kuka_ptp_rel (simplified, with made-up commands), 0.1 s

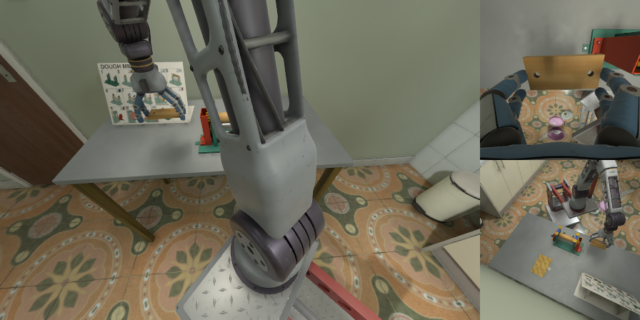R joints 10 17 103 -1 58 125, 817 -94 178, 2 -2 -100, -70 -71 -1, 108, tips 18 -56 145, 18 68 144, -18 69 147, -18 -69 147. Torso joints 308. Base. Head -51 47. Camera 292 128 480, 43 -53 -73, -78 -62 0

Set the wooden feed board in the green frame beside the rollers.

PTP_REL {A1 1.13, A2 -2.88, A3 2.12, A4 -0.31, A5 0.56, A6 -0.73}
GRIP(92.9)
